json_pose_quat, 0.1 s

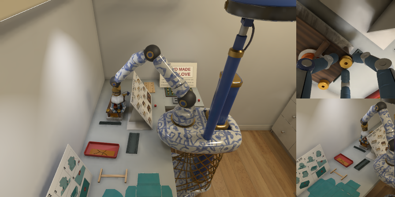R 508 -159 102, 0 0 -100, -10 100 0, 33, tips 0 -24 147, 21 12 147, -22 12 147. Base. Camera 308 827 993, -1 -78 -62, -100 1 1
{"arm": {"position": [0.508, -0.159, 0.102], "rotation": [0.002, 0.050, -0.999, -0.002], "gripper": 0.033, "thumb": [0.000, -0.024, 0.147], "index": [0.021, 0.012, 0.147], "middle": [-0.022, 0.012, 0.147]}, "base": [0.000, 0.000, 0.000]}

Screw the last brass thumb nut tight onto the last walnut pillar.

{"arm": {"rotation": [0.002, 0.273, -0.962, -0.001], "thumb": [0.000, -0.025, 0.147]}}
